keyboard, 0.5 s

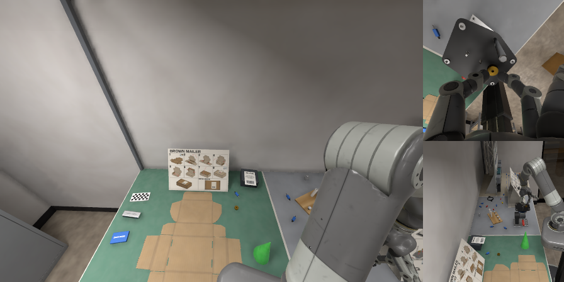R 573 654 167, -5 99 -11, 52 -7 -85, 15, tips 0 -20 176, 30 123 158, 0 18 178, -30 124 157. Base. Camera 904, 0 62 79, 100 0 0

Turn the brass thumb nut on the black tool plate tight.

> f10 s1 i1 e10 l2 x6 thumb 0 2 0 index 0 0 -1 middle 0 -2 0
